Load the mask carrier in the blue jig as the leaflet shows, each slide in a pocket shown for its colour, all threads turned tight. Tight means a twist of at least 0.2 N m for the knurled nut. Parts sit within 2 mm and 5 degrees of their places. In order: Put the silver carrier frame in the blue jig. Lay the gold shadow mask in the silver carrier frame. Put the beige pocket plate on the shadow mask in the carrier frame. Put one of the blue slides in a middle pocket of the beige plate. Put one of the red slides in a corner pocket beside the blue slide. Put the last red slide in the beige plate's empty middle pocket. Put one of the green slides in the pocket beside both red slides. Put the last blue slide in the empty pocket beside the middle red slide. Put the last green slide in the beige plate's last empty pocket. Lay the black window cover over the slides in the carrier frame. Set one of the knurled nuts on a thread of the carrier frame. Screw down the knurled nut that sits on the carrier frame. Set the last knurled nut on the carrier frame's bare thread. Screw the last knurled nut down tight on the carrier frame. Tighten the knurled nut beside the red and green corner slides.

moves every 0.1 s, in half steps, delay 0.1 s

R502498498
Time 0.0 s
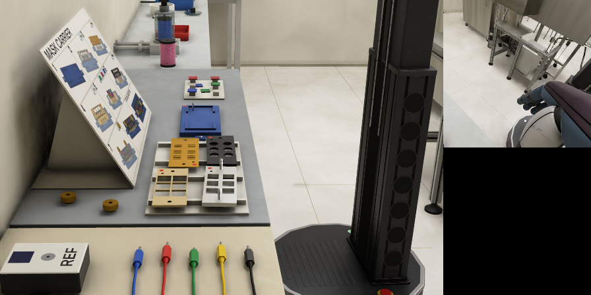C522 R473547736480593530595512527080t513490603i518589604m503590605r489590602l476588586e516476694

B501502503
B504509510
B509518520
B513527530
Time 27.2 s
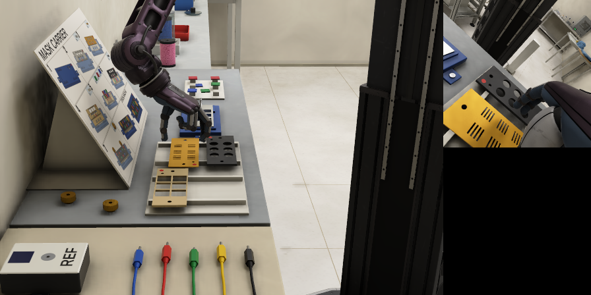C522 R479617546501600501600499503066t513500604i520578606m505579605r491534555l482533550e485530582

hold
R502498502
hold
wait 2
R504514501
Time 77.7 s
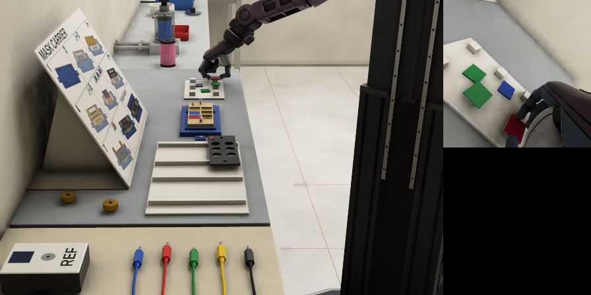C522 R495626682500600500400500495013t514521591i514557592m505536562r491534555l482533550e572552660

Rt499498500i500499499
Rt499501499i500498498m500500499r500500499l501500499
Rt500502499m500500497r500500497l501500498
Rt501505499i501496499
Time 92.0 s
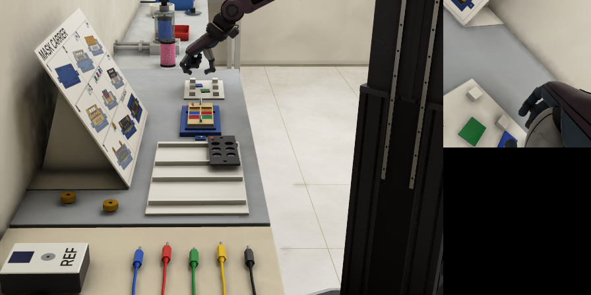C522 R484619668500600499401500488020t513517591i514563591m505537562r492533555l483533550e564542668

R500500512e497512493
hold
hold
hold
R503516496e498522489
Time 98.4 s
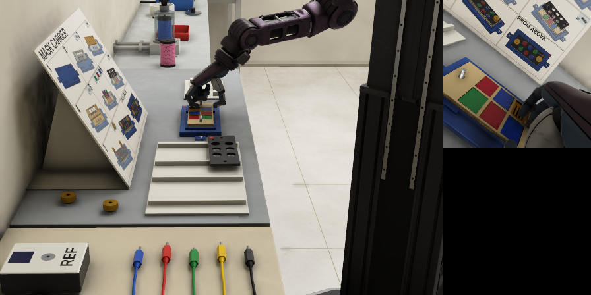C522 R490624610503599489400503496021t513516591i514562591m505536562r491534555l482534548e571568645

R499458518
R499462551504498501500
R500476587506494501500
R500490614508492501500
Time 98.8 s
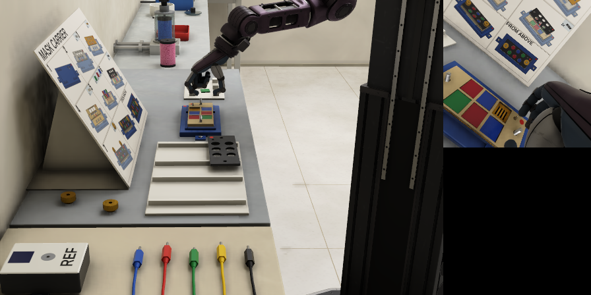C522 R490616616503600490400502495021t513516591i514562591m505536562r491533556l482534549e572564650

R497502628508492501500
R496508631509492504500e502442543
R496510621509492504500e507472518
R498514609508494503500e505490505
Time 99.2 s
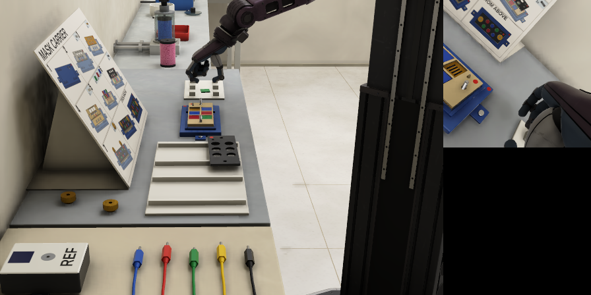C522 R489617643502600496401501490021t513516591i514562591m505536562r491533556l482534549e571549663

R498514587506496503500e498498502
R499512563506496501500e496504499
R500506535e498506498
R500502512
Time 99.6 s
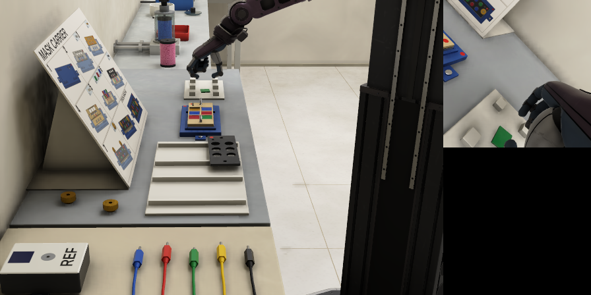C522 R489620660500600500401500486021t513516591i514562591m505536562r491533556l482534549e572548663

hold
hold
hold
hold
R501516496e500518488
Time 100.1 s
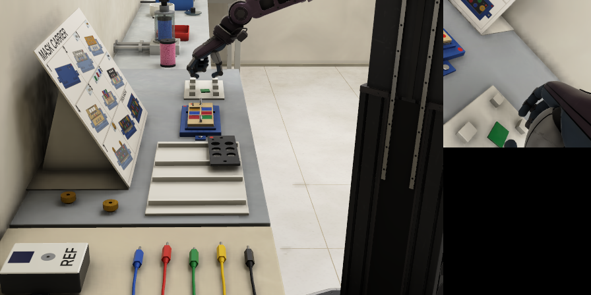C522 R489620661501600500401501486021t513516591i514562591m505536562r491533556l482534549e572548663

R501534496e498534475
R501542496e494534477
R501536496
R500528498
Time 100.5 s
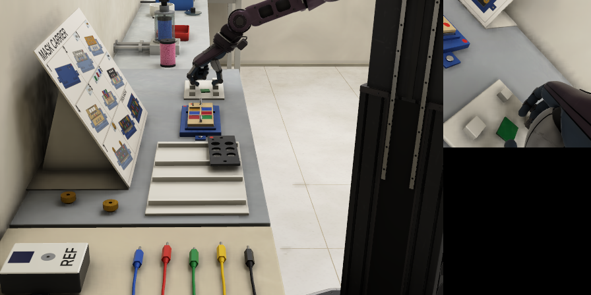C522 R489626661501600500401501486021t513516591i514562591m505536562r491533556l482534549e571553660

R500516498t501505500i501495500l501499501
R500508498
hold
R501502496t500503500i500496501
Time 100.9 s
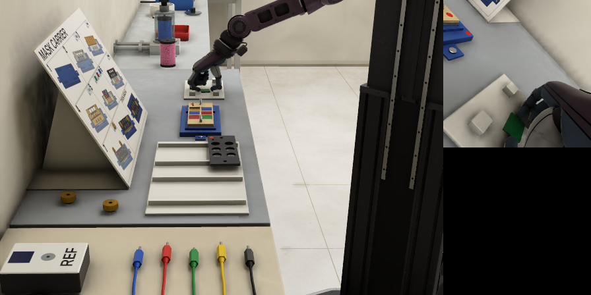C522 R489629661500600500401500486015t514520591i514558591m505536562r491533556l482533550e570555659

Ri500496501
Ri500496501
R501502496500500500500t500498499i500499500
Rt500501499i500498499m500500499r500501498l500500499
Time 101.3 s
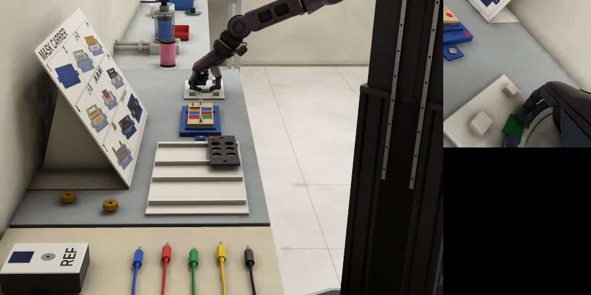C522 R488629661500600500401500486012t514521591i514555592m505536562r491533556l482533550e570555659

Rt500502499m500500497r500500497l500500498
Rt501504499i501498499
Rm500500497r500500497l500500498
Ri500497499m500500497l500500498
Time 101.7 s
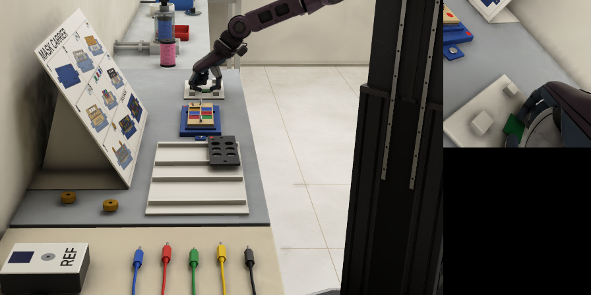C522 R489629660500600500401500486011t514522590i515555591m505537560r492533553l482533548e570555659

Rr500500498
Rm500500498r500501498l500501498
R500492498
R500478498
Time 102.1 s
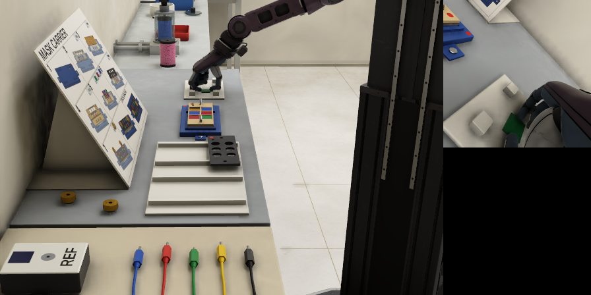C522 R489629660500600500401500486011t515522590i514556591m505537557r492534551l482533546e570555659

R499464496
R499456492
R498460469500504500500
R495468438500508500500
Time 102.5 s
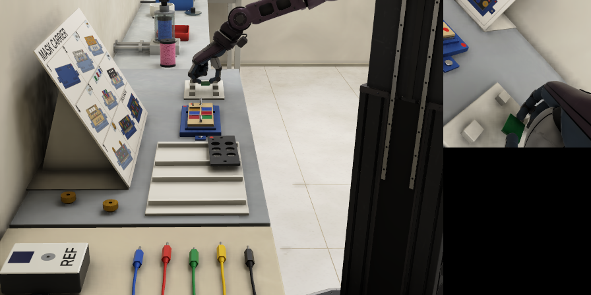C522 R489622660500600500401500486011t515522590i514556591m505537556r492534550l482534545e572553660

R489474406500512500500
R487476384498514500500
R484482377498512498500
R485488379500508498500e483548450
